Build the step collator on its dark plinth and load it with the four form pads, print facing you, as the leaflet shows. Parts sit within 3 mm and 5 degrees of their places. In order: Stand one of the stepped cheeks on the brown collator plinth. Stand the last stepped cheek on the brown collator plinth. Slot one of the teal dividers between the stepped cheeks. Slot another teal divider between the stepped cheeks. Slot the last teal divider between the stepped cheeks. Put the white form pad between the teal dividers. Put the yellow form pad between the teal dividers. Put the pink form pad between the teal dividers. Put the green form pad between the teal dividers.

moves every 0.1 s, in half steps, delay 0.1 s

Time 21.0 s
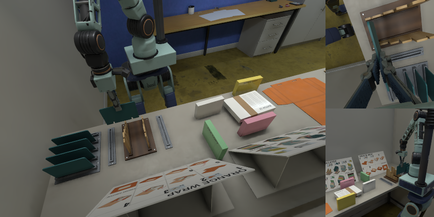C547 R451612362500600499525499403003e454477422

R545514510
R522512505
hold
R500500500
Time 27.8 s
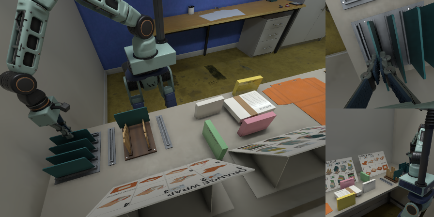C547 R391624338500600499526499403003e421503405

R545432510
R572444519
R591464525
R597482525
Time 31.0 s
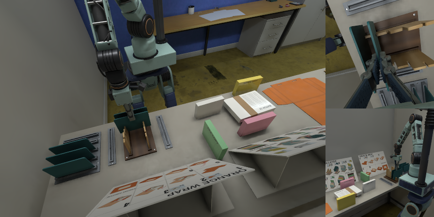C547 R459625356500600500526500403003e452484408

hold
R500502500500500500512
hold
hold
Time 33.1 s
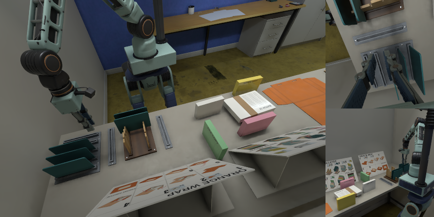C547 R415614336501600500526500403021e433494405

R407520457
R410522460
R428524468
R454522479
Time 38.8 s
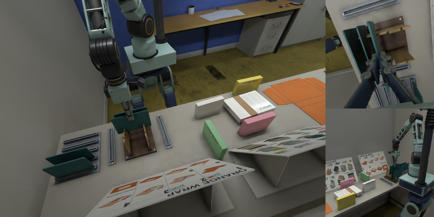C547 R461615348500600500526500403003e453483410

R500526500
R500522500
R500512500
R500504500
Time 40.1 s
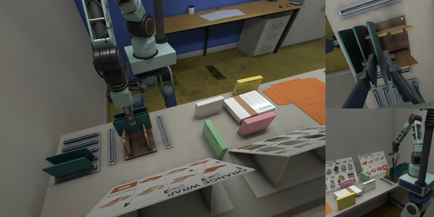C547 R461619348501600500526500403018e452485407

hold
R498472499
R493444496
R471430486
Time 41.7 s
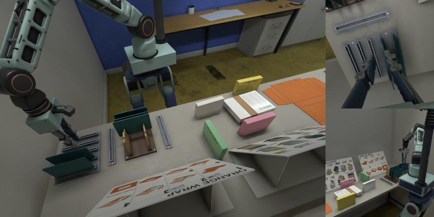C547 R404618320501600501526500403021e425509395

R444520471
R471510484
hold
hold
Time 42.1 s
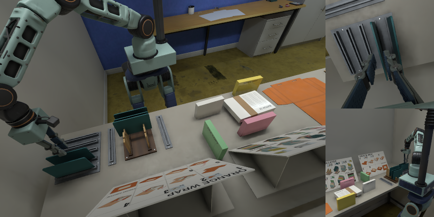C547 R396620316501600500526500403021e422515392

hold
R501516498
R501532498
R500546500
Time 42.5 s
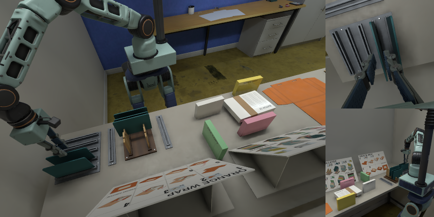C547 R396624316501600500526500403021e422517391

R500548500
R500532500
R500512500
hold
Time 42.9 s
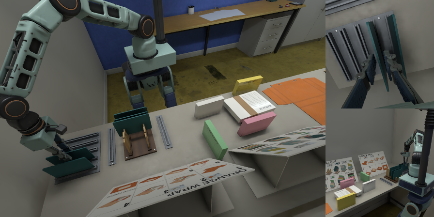C547 R396631315501600500526500403021e421520389

R499498502499500502479
hold
hold
hold
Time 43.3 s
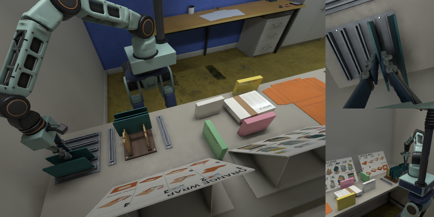C547 R396630316500600500526500403004e421519389

hold
hold
hold
hold
R500478500
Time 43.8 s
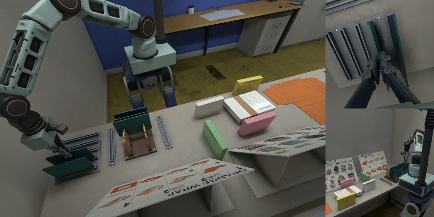C547 R396630316500600500526500403003e421519389

R500454500
R506428502
R513416504
R532408512
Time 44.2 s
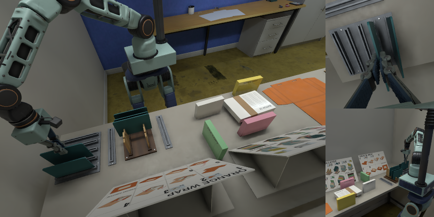C547 R398617316500600499526499403003e424512393

R551414518
R570428525
R585444530
R594462534
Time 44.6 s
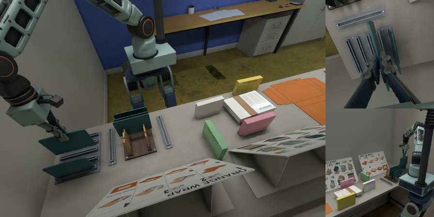C547 R412601321499600499526499403003e433498401

R600476534
R602488535
R602496537
R602500537
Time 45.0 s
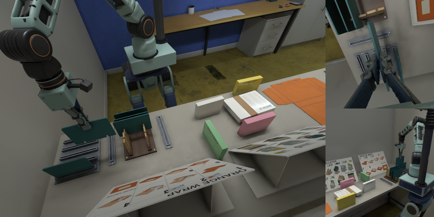C547 R434598329499600499526499403003e443488407

R602500537
R602500537
R596500533
R581500528
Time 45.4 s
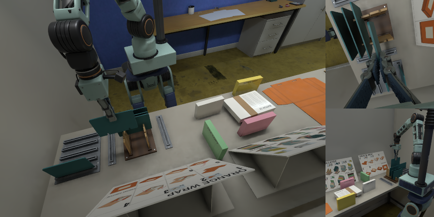C547 R455598337499600499526500403003e453482412

R558500521
R532500512
hold
R500500500501500498500
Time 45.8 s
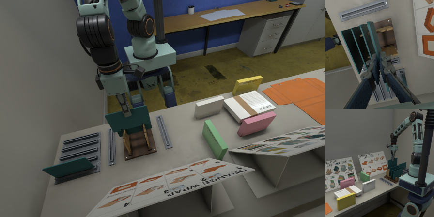C547 R463598340500600500526500403003e456480414

hold
hold
R500506500
R500514500
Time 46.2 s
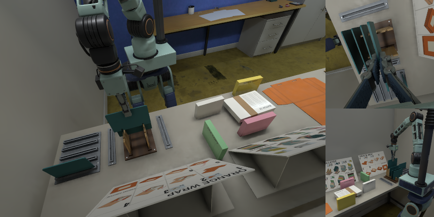C547 R463598340500600500526500403003e456480414

R500518500
R500518500
R500524500
R500530500
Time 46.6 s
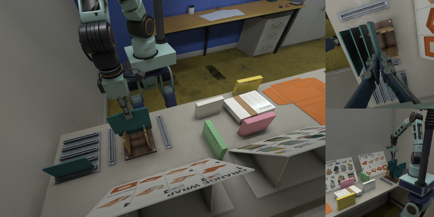C547 R463603340500600500526500403003e455482411

R501532498
R500530500
R500526500
R500526500
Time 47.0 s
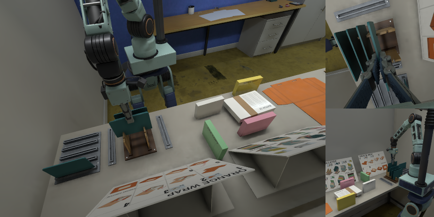C547 R463609340500600500526500403003e454484408

R501524498e487512483
R500522500e488512486
R500514500e494506492
Re499502497
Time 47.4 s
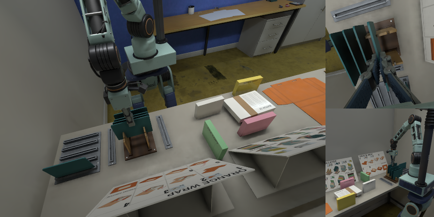C547 R463614340500600500526500403003e452486405

R500502500
hold
R500502500501500498512
hold
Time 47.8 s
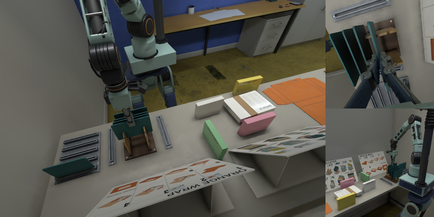C547 R464614340501600500526500403008e452486405

hold
hold
hold
hold
R498472499
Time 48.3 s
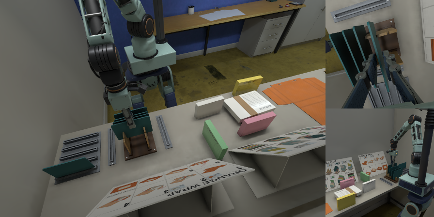C547 R463614340501600500526500403018e451486405

R493444496
R469432484
R441442468
R420470455
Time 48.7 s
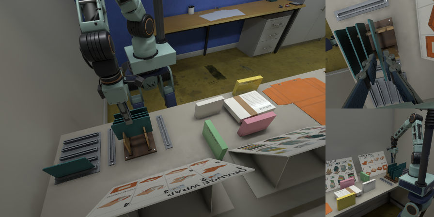C547 R459602338501600500526499403018e451483410

R407500449
R401522447499500502500
R401534447499500502503
R407538449
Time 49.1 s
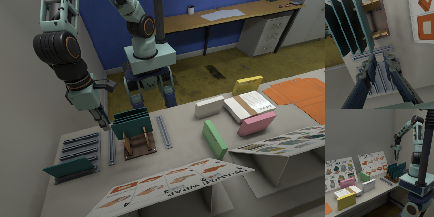C547 R439603327501600500526500403018e441492402

R407542449
R409542450
R407542451
R408540452
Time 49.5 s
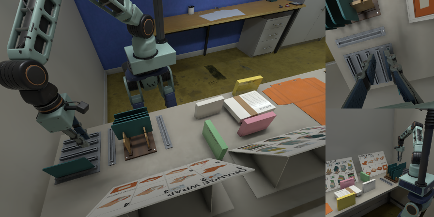C547 R422610317501600501526500403021e434502394

R415540452
R427534458
R445526470
R469512484
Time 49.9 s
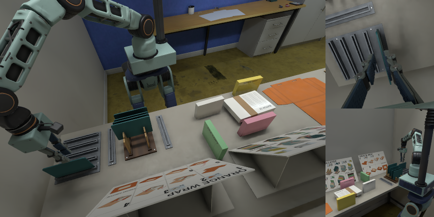C547 R402619306501600501526500403021e425523385

hold
R501500498
hold
R500502500
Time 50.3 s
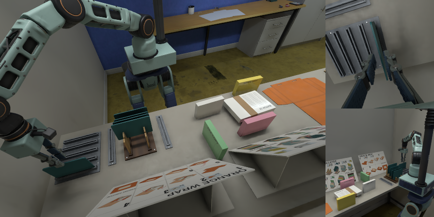C547 R399621305501600500526500403021e425524384

R500514500
R500530500
R501546498498500499500
R501548498
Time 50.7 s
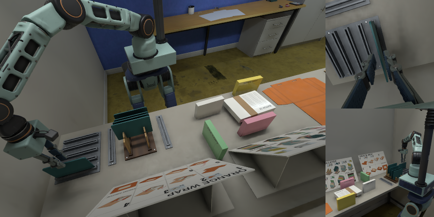C547 R399625305501600500526500403021e424526383

R499532502
R500510500
hold
R500498500500500500479
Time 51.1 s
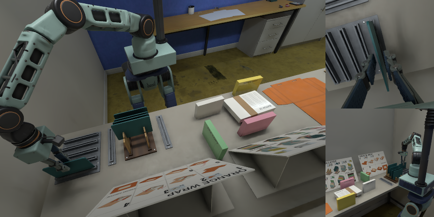C547 R399630305501600499526499403021e424528383

R500500500
hold
hold
hold
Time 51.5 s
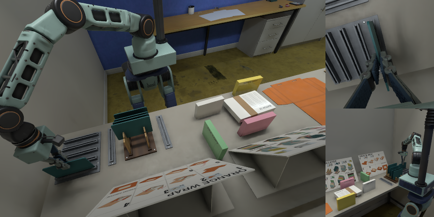C547 R399630305501600499526499403004e424528383

hold
hold
hold
R500478500
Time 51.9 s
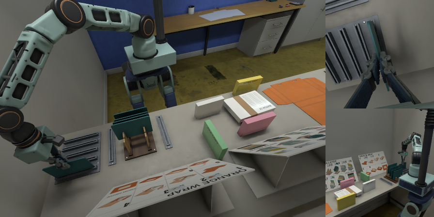C547 R399630305501600499526499403003e424528383

R500452500
R506428502
R513414504
R532408512
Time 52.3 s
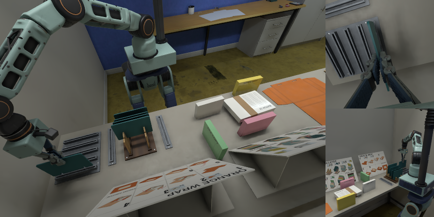C547 R401617305500600499526499403003e426520386

R550412520502500501500
R569430528
R584446533
R593464538
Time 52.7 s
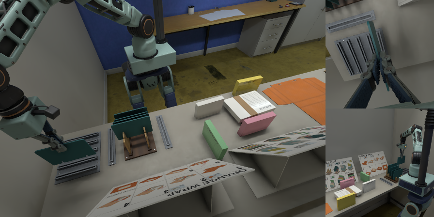C547 R415601311500600499526499403003e433504393

R598476540
R598488540
R600494541
R598498540
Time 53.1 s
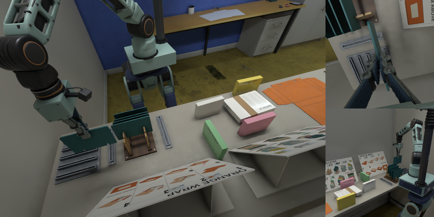C547 R436598320500600499526499403003e443492401

R600500541
R598502540
R595500539
R580500532
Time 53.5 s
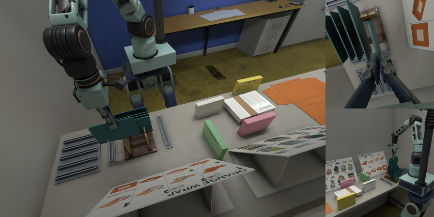C547 R455598328500600499526499403003e450487405

R560500523
R530500512
R510500503
hold
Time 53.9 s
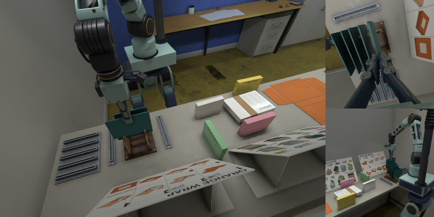C547 R466598332500600500526500403003e455484408

hold
R500506500
R500512500
R500514500
